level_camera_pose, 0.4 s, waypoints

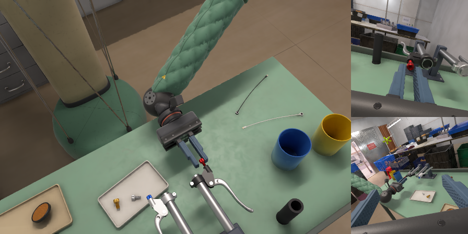R -528 452 308, 96 7 -27, -27 18 -95, 110. L 16 677 287, 51 0 -86, -86 0 -51, 15. Camera 777, -5 85 52, 100 6 0
R368613327596507473473518405110 L504669322551500414414500449015

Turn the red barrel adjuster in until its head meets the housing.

L505664322551500414414500449015
